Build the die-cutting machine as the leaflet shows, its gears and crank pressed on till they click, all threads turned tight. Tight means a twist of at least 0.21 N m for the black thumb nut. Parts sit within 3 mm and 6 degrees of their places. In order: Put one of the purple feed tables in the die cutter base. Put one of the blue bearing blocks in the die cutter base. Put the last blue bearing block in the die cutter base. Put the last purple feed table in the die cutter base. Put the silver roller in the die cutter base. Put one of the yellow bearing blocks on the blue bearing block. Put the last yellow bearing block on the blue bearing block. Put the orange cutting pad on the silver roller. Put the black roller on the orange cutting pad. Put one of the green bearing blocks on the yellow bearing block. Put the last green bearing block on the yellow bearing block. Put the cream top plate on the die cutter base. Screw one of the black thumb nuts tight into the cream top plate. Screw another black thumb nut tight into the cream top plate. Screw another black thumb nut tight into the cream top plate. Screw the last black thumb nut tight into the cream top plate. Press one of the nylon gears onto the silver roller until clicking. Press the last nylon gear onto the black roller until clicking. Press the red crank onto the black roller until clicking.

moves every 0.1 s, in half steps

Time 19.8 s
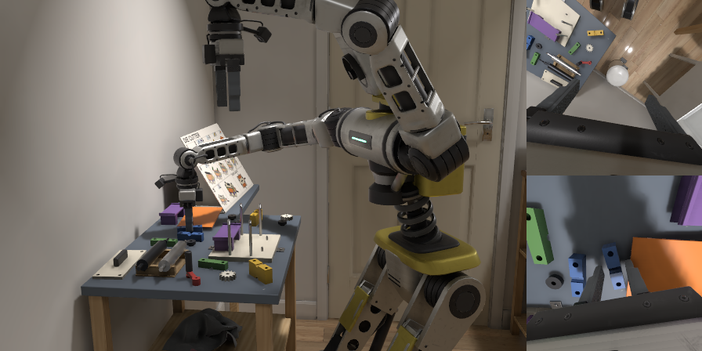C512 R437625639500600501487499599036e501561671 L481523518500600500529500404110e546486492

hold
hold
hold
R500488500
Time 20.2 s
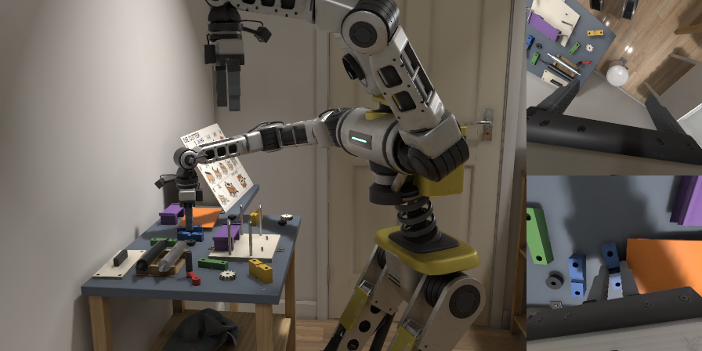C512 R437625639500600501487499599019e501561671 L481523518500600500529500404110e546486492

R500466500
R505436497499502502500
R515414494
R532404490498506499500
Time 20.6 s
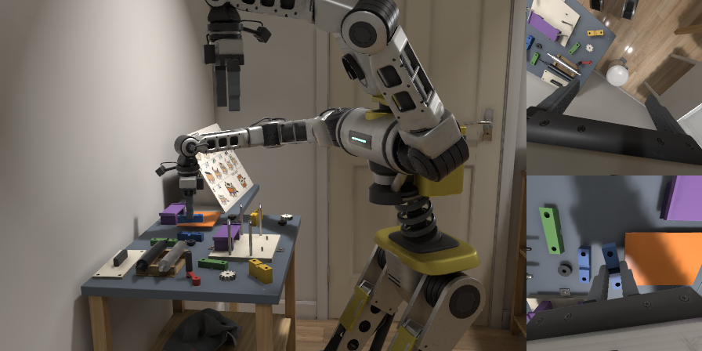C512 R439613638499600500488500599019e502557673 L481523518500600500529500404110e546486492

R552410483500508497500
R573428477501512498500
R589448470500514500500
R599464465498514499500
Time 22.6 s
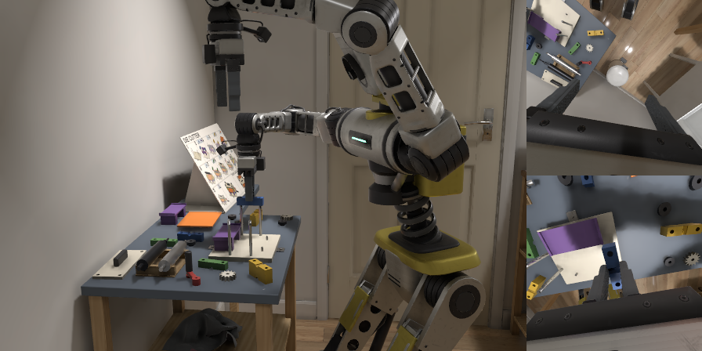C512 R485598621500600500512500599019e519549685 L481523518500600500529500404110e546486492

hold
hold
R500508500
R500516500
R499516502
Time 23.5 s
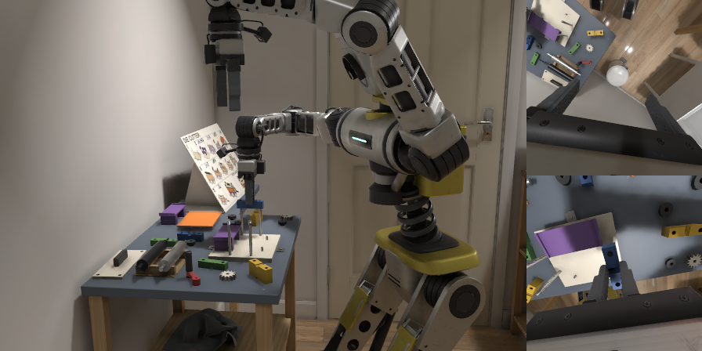C512 R485601621499600501512499599019e519550685 L481523518500600500529500404110e546485492

R506510502
R500510500
R495514496
R494524495
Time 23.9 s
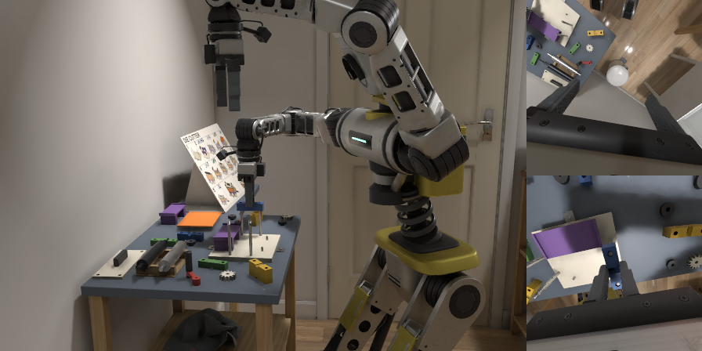C512 R485603621500600501512499599019e519550685 L481523518500600500529500404110e546486492

R497538497
R498550499
R500554500
R500556500
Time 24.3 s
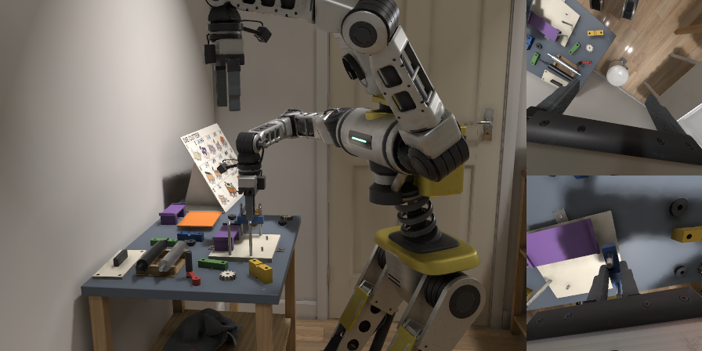C512 R485613621499600501512499599019e519552685 L481523518500600500529500404110e546486492

R500556500
R500544500
R500528500
R500514500
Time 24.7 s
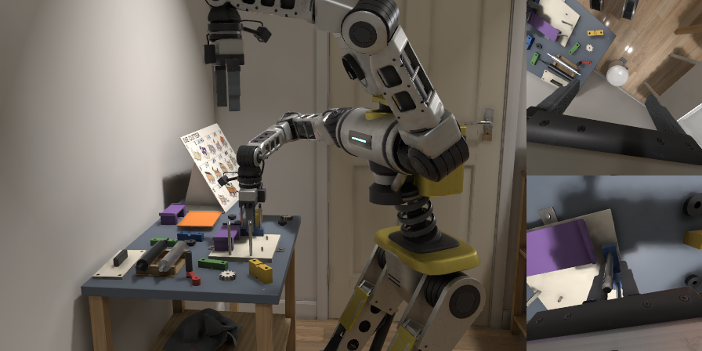C512 R485621621499600501512499599019e518554684 L481523518500600500529500404110e546486492

hold
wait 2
R500504500500500500513
hold
R500502500
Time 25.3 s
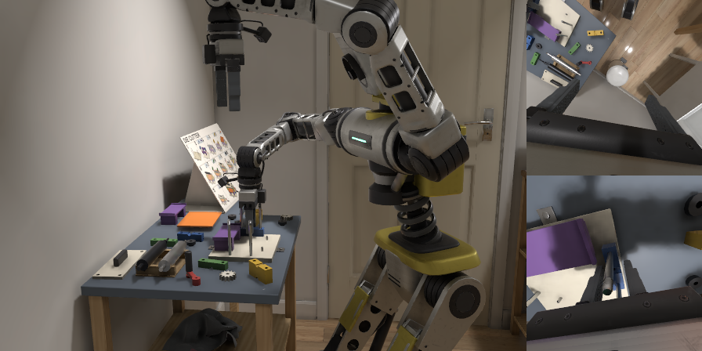C512 R485622621499600501512499599032e518554684 L481524518500600500529500404110e546486492

hold
R500488500
R500470500
R500446500
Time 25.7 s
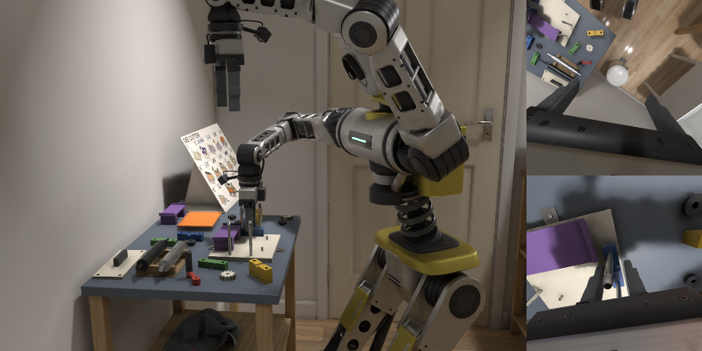C512 R485619621499600501512499599032e518553684 L481523518500600500529500404110e546486492

R497424500
R487410500
R472408500498502499500
R446426500e469494485
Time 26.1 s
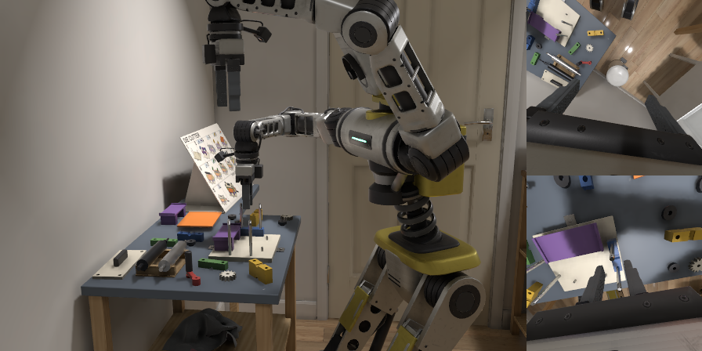C512 R482601622499600500513500599032e518551684 L481523518500600500529500404110e546486492

R419456501500504500500e455500473
R403490501501506498500
R401518501501506498500
R401534501500506500500
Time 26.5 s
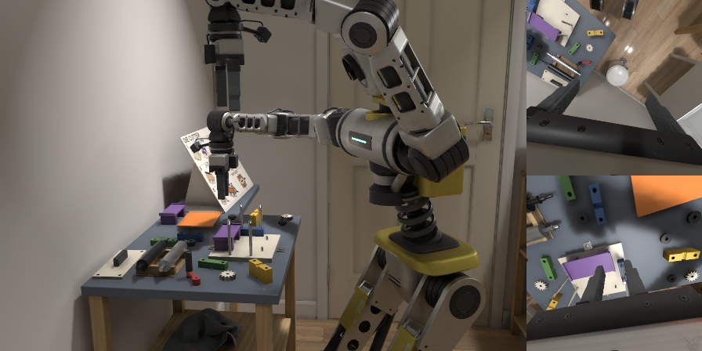C512 R463597622500600500516500599032e508552678 L481523518500600500529500404110e546486493

R401540501500506503500
R408550502500506503500
R421564502
R442568501502502501500
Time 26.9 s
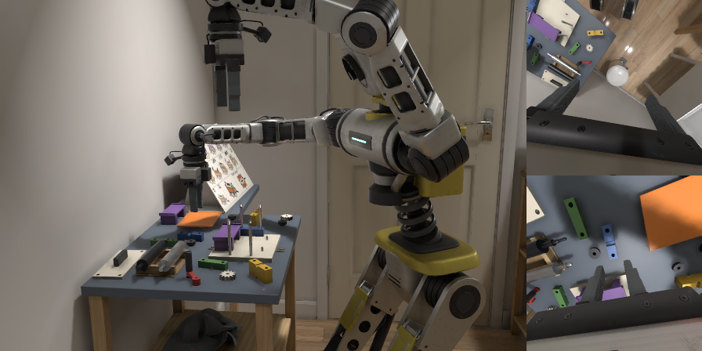C512 R444607622500600500520500598032e499557669 L481523518500600500529500404110e546486493

R470562502
R492544501
R499522502
hold
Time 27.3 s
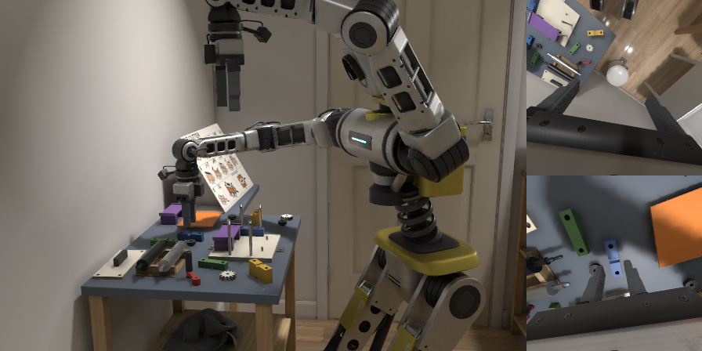C512 R440616623500600501520499598032e497560667 L481523518500600500529500404110e546486493

R500500500
hold
R500512500500502500500
R500534500
R500544500
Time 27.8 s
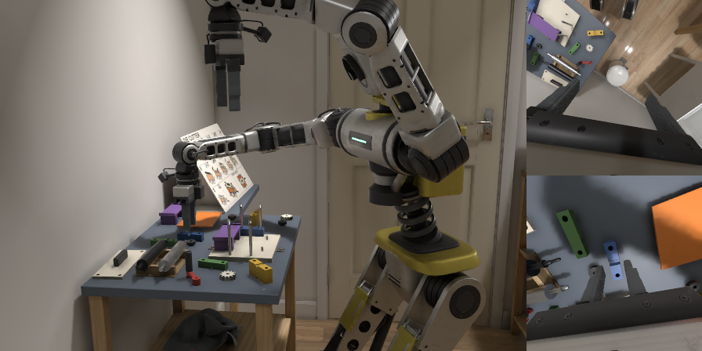C512 R440620623500600501521499598032e497561666 L481523518500600500529500404110e546486493

R500538500
R500524500
hold
R500502500
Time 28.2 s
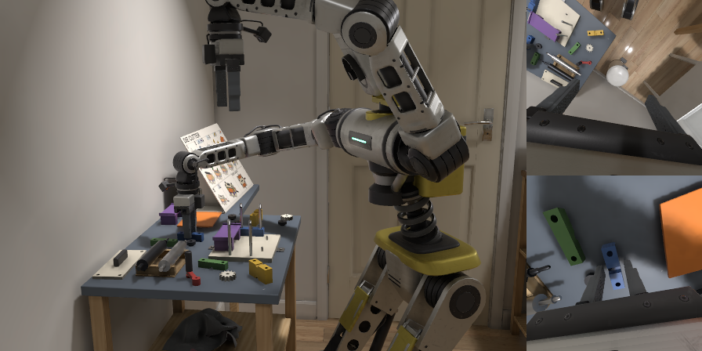C512 R440625623500600501521499598032e497563666 L481523518500600500529500404110e546486493

hold
hold
R500500500500502500468
hold
hold
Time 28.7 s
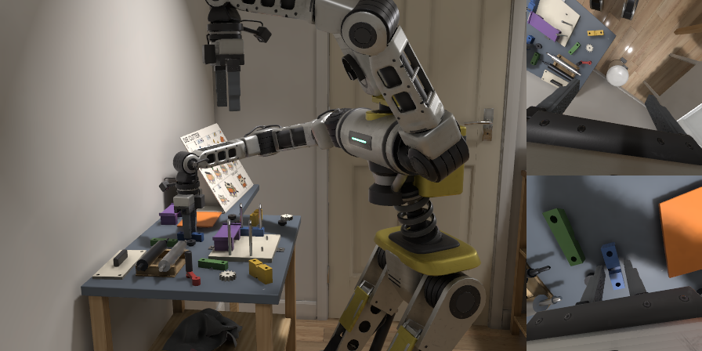C512 R440625623500600501522499598032e497563666 L481523518500600500529500404110e546486493

hold
hold
hold
R501490498
R501470498
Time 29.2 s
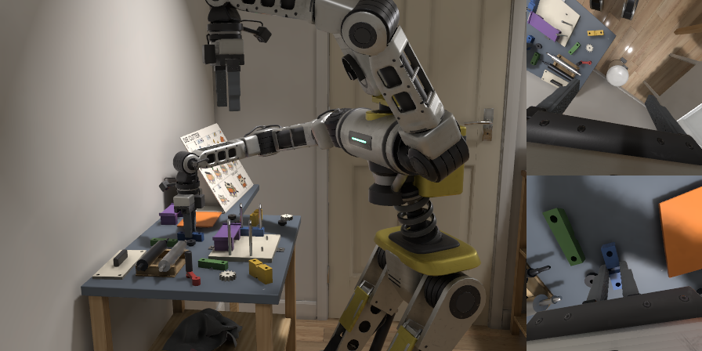C512 R440625623500600501522499598019e497563666 L481523518500600500529500404110e546486493

R515450489
R538442469
R558444454
R567450446
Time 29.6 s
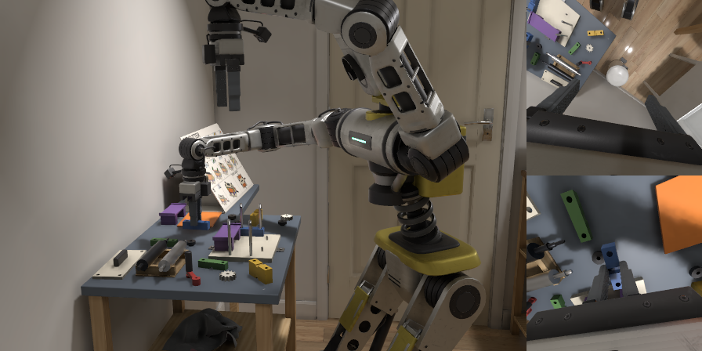C512 R447613617499600501522499598019e498560668 L481523518500600500529500404110e546486493

R573456443e497484500
R575456443
R575456443498500499500
R574456442
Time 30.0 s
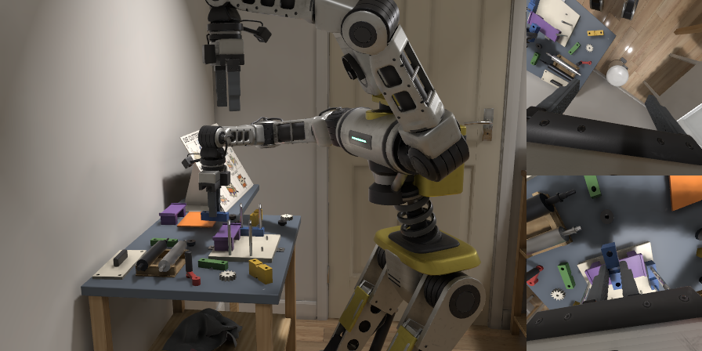C512 R463604605499600501522500598019e497557667 L481523518500600500529500404110e546486492

R574456442
R571456442
R562462450
R546472463
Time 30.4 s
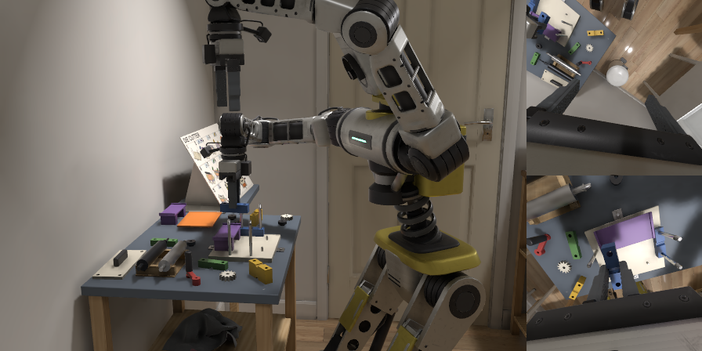C512 R477595593499600500522500598019e492556661 L481523518500600500529500404110e546486492

R529482477
R513492490
hold
hold
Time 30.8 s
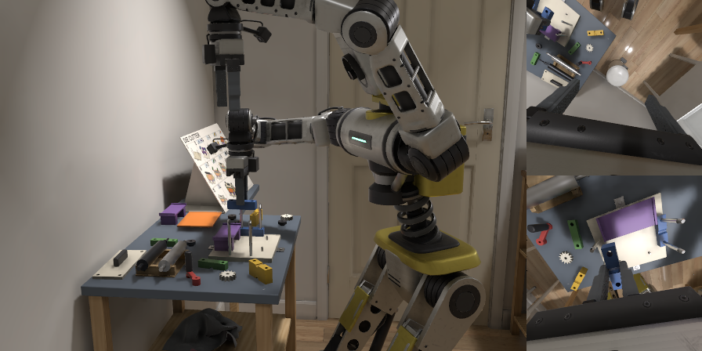C512 R481592590500600500522500598019e490555659 L481523518500600500529500404110e546486492

hold
B500500505
B500500517
B500500530
B500500533
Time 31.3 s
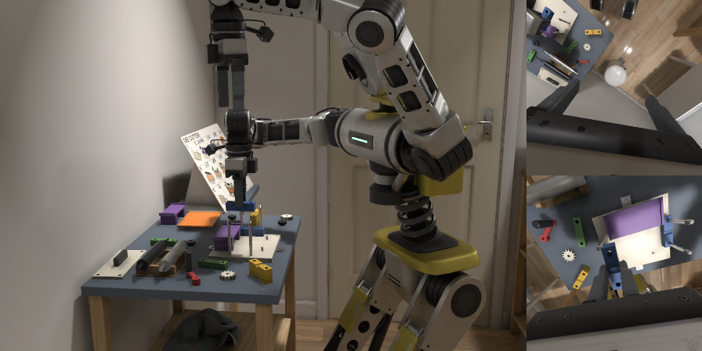C512 R480592585500600500517500598019e486555655 L483523513500600500533500406110e550486491

L501500498 B500500523
hold
hold
L499500502
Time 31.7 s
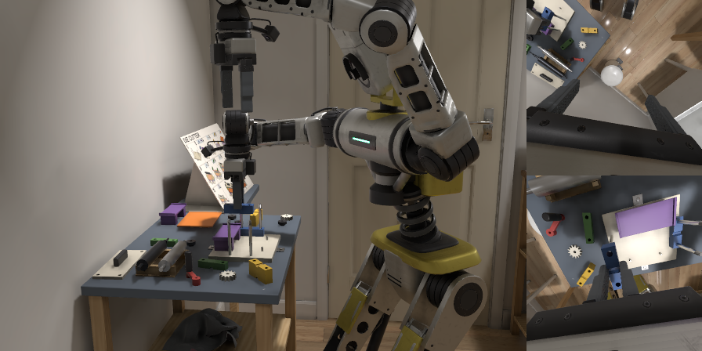C512 R480592581500600500513500599019e483555651 L486523509500600500537500407110e553486490

hold
hold
hold
R500514500
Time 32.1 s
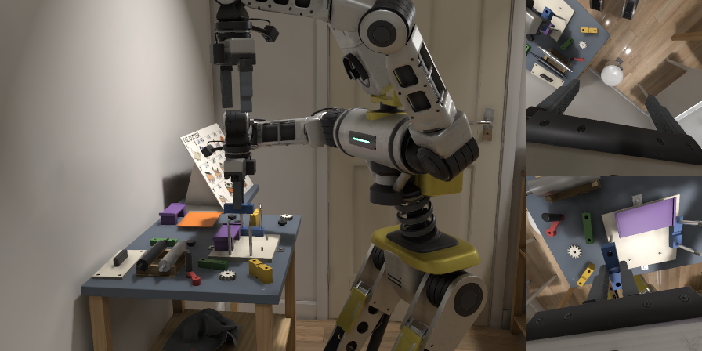C512 R480593581500600500514500599019e483555651 L485523509500600500537500407110e553486490

R500528497
R500528500
R500522500499500502500
R500512500
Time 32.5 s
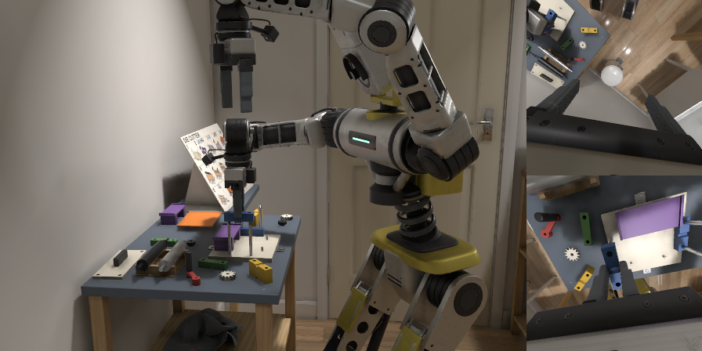C512 R480598581499600500513500599019e484558651 L485523509500600500537500407110e553486490

R500504500
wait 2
R500508500
R500516500
R499516502
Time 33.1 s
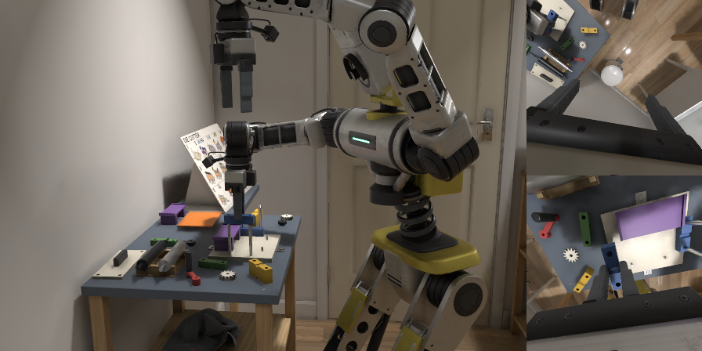C512 R480600581499600500513500599019e484559652 L485523509500600500537500407110e553486490

R497510503
R501506498
R504504495
R504502498
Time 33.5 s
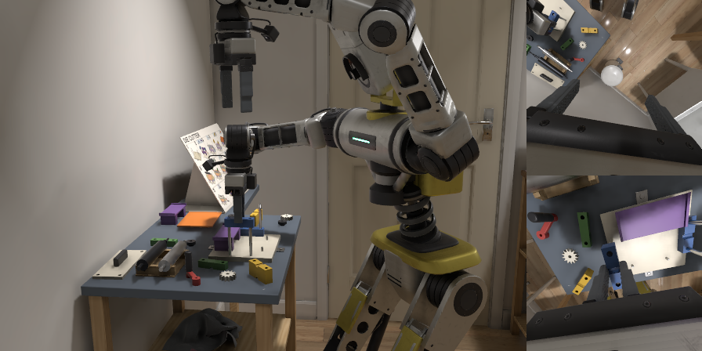C512 R480602581499600500514500599019e484559652 L485523509500600500537500407110e553486490

R503500503
R500500500
R495504496
R495520496
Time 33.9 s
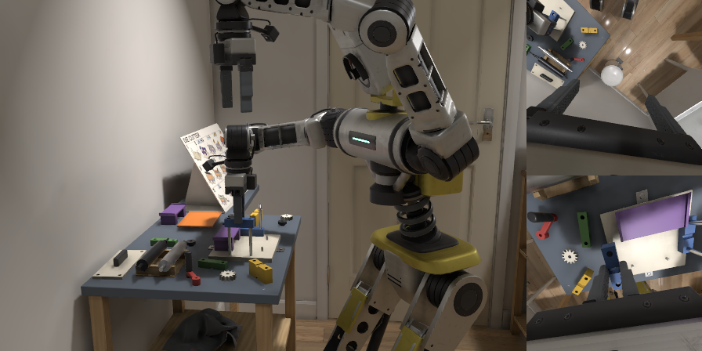C512 R480602581499600500514500599019e484560652 L485523509500600500537500407110e553486490

R497538497
R498550499
R500554500
R500558500
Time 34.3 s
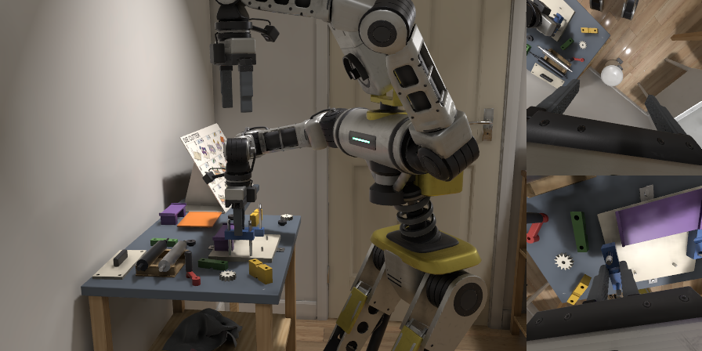C512 R480612581499600500514500599019e485563653 L485523509500600500537500407110e553486490

R500558500
R500546500
R500528500
R500512500
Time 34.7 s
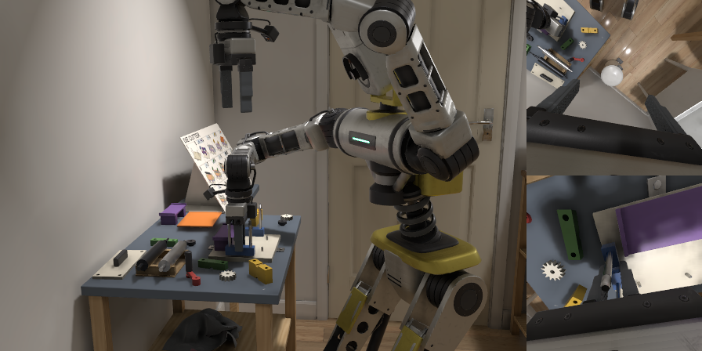C512 R480621581499600500514500599019e487567653 L485523509500600500537500407110e553486490

hold
hold
R500502500502500501540
R500502500502500501540
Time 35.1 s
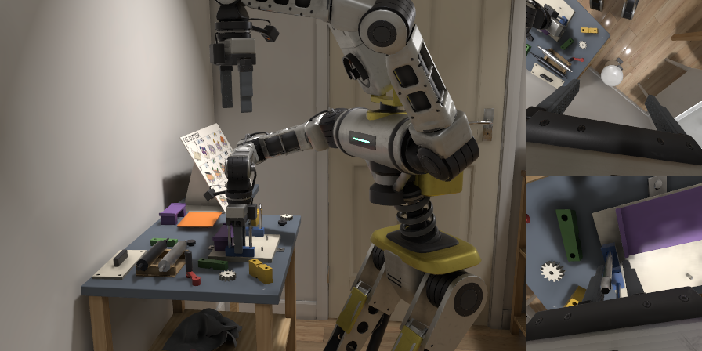C512 R480622581499600500513500599043e487567653 L485523509500600500537500407110e553486490

R500502500500500500540
R500500500500500500518
hold
hold
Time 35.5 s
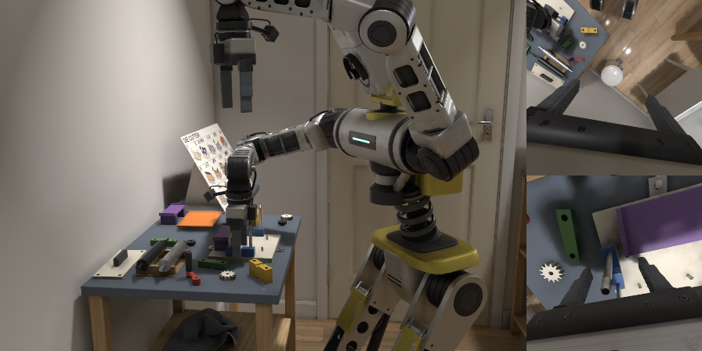C512 R480622581499600500513500599076e487567653 L485523509500600500537500407110e553486490

R500486500
R500462500
R495434506498496499500
R490412515500492497500
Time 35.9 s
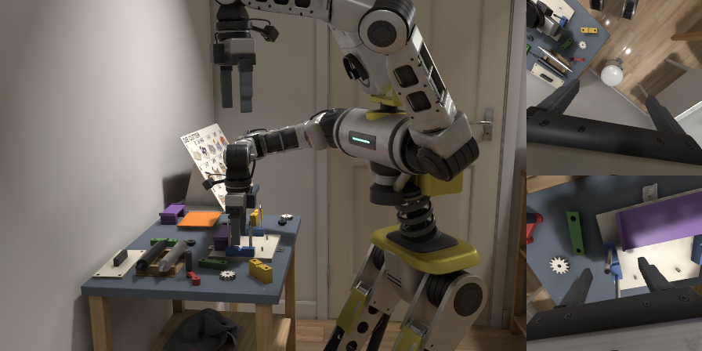C512 R479612582499600500512500599076e486564653 L485523509500600500537500407110e553486490

R480408530501484496500
R466418547499476494500
R454440566499468492500
R445466579500460490500
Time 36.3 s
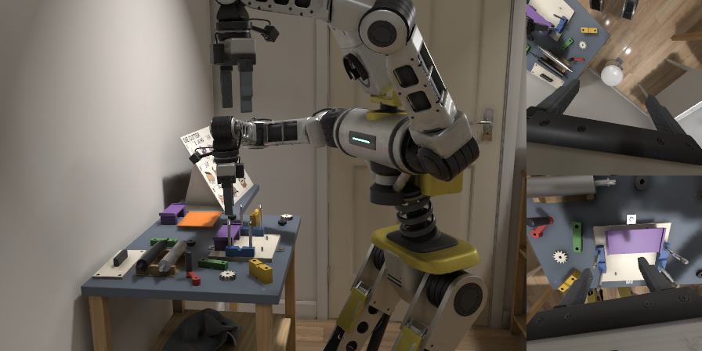C512 R471596593504600500492500600076e489556660 L485523509500600500537500407110e553486490

R440488585503456490500
R439506590503454490500
R439516590503454490500
R439520590505454491500e514490517
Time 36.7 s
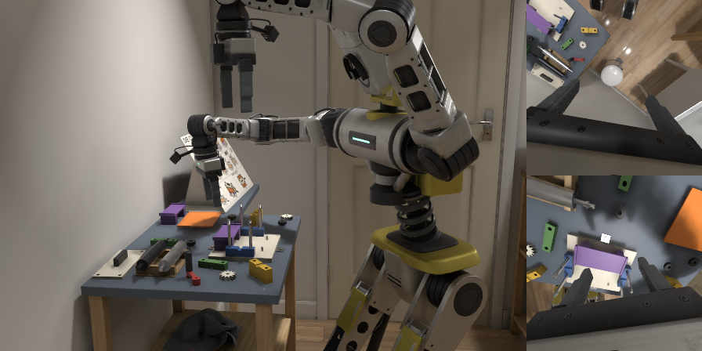C512 R459597612512599504460501592076e495554667 L485523509500600500537500407110e553486490

R439520590506454492500
R438520589506456492500
R438522589508456494500
R438522589508454494500
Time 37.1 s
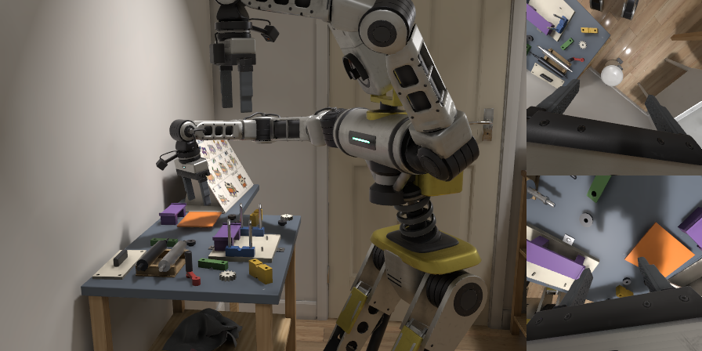C512 R446602632515598513432501574076e495554668 L485523509500600500537500407110e553486490

R436520590508454494500
R436520590509454495500
R435520589511454496500
R435520589510454498500
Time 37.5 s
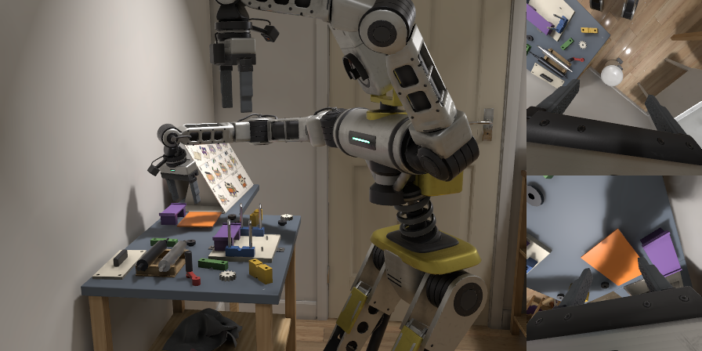C512 R433606651514596523412501548076e493554665 L485523509500600500537500407110e553486490

R433520588510454498500
R433518588511454499500
R441516576511460499500
R455512558510468500500
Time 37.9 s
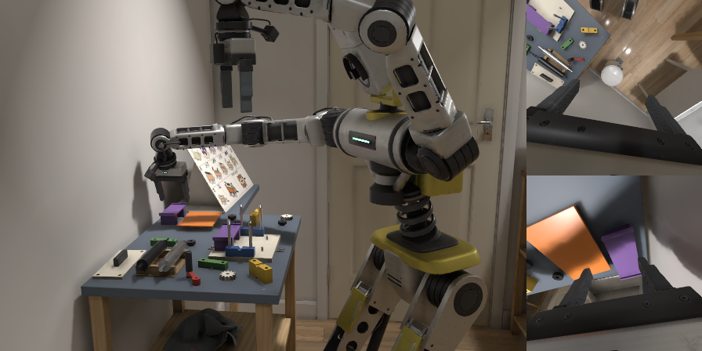C512 R421610669508594533402501520076e488555660 L485523509500600500537500407110e553486490

R468508536506478502500
hold
R496500502
hold
